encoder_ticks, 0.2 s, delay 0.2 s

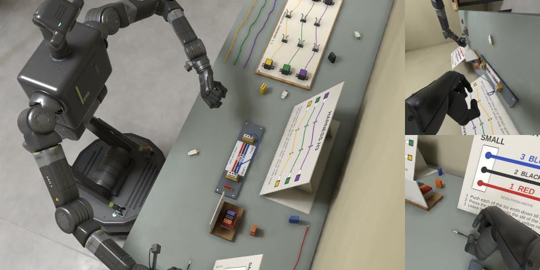R joints 46 37 -11 46 71 -65 -19, 603 -418 34, -2 44 -90, 100 4 0, 9, tips 17 30 106, 18 64 108, 6 44 74, -10 41 66, -21 39 60. L joints 28 62 -38 120 59 -28 -66, 500 205 151, 87 0 -49, 1 100 0, 9, tips 17 -30 107, 18 -64 108, 7 -44 74, -10 -40 66, -22 -39 60. Torso joints 304. Base. Camera 862 -722 1724, -21 43 -88, 92 39 -4
2574,2472,1918,2571,2853,1303,1831,9,17,30,106,18,64,108,6,44,74,-10,41,66,-21,39,60,2369,2753,1615,3409,2723,1725,1298,9,17,-30,107,18,-64,108,7,-44,74,-10,-40,66,-22,-39,60,304,0,0,2048

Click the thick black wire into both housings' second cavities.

2557,2462,1917,2582,2847,1321,1838,9,18,30,106,17,64,108,6,44,74,-10,41,66,-21,40,59,2367,2754,1616,3411,2721,1726,1300,9,17,-30,107,17,-64,108,6,-43,73,-10,-40,66,-22,-40,59,304,0,0,2048
